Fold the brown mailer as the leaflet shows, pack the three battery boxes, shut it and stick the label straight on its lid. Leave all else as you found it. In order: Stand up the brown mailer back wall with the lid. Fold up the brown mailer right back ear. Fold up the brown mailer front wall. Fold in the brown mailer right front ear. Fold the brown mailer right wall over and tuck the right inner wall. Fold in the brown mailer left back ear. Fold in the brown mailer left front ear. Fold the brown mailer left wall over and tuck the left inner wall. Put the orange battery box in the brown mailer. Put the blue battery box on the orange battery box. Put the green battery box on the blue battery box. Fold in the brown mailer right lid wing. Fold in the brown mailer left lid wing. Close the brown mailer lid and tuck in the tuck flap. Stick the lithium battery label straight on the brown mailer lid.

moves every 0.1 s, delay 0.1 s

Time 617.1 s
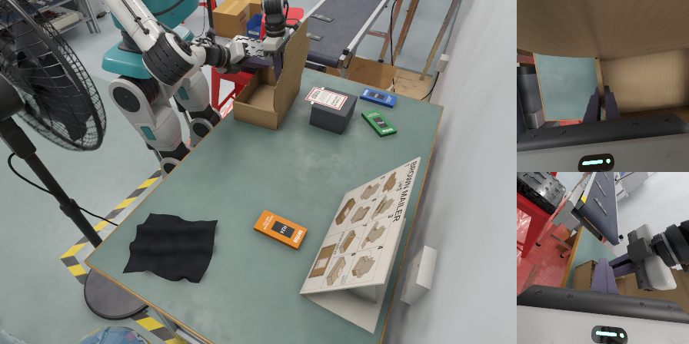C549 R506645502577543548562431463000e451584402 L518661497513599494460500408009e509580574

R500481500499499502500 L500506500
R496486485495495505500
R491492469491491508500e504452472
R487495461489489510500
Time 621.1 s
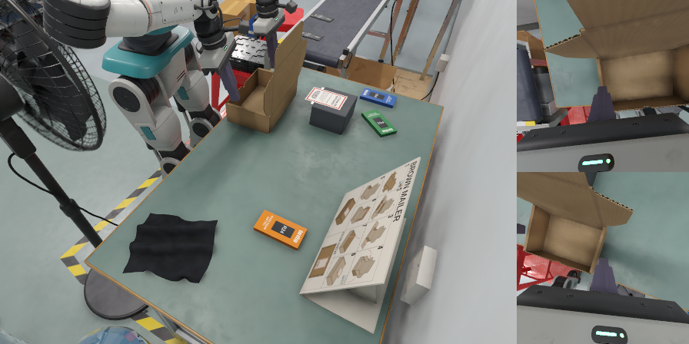C549 R481636439524597505472512405000e428550373 L512643493516599500456507411000e513574567

hold
R500501496500500500535 L500499503
R501505477499501500500 L502497521499497499500
R502508456498503499540 L503495540498494499500
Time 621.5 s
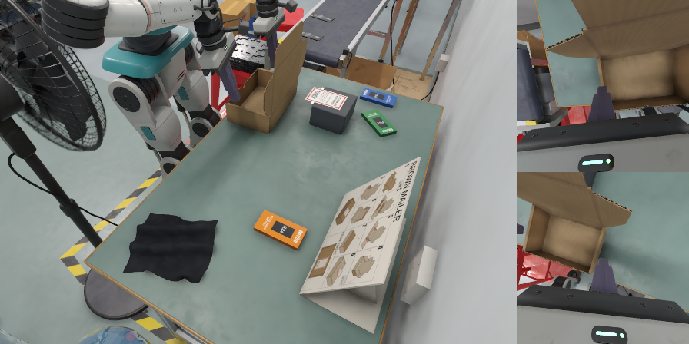C549 R482637434524597504471511405006e425549372 L512642496516599500457507410000e513574571

R503510447498504499540 L504494549498493499500e493489551
R504510445498504500540 L505494550499493498510e490487550
R508510445497503500538 L506495550499493498509e485486550
R512509446497503499523 L507496549499493499519
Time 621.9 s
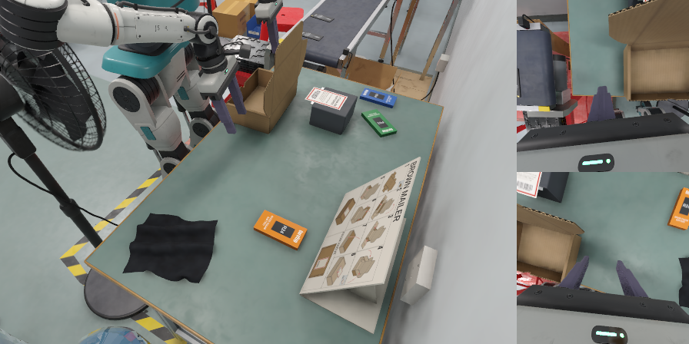C549 R484641411525597500466509406084e411548370 L514639518519598498467505406000e508568594

R515509447497504499500 L510497550499493499500
R518509448497504499500e502497500 L511498549499493499523
R520509448497504499500 L512499549499494499500
R521508449497504499500 L513499549499494499518
